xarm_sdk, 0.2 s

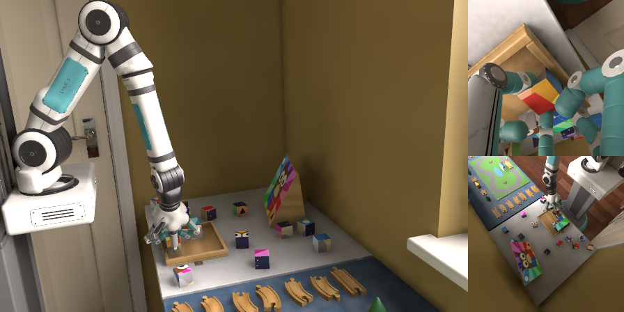R 363 21 54, 1 42 -91, 0 91 42, 37, tips 0 -31 146, 26 -8 108, 13 20 148, -14 20 148, -25 -8 108. Base. Camera 258 -1185 631, 24 93 -27, 96 -26 -6
arm.set_servo_cartesian([363.2, 21.5, 53.5, 155.0, 0.9, 179.9])
arm.set_gripper_position(196)
arm.move_thumb(0.0, -31.1, 145.9)
arm.move_index(25.9, -8.2, 108.3)
arm.move_middle(13.0, 20.1, 147.5)
arm.move_ring(-13.6, 19.6, 148.3)
arm.move_little(-25.4, -8.2, 108.3)
base.move(0.0, 0.0, 0.0)

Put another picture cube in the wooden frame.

arm.set_servo_cartesian([363.3, 21.5, 53.3, 154.9, 0.9, 179.9])
arm.set_gripper_position(231)
arm.move_thumb(0.0, -40.0, 145.9)
arm.move_index(26.0, -8.2, 108.3)
arm.move_middle(17.5, 22.6, 146.5)
arm.move_ring(-17.1, 23.1, 147.3)
arm.move_little(-25.5, -8.2, 108.2)
base.move(-0.1, -0.2, 0.0)
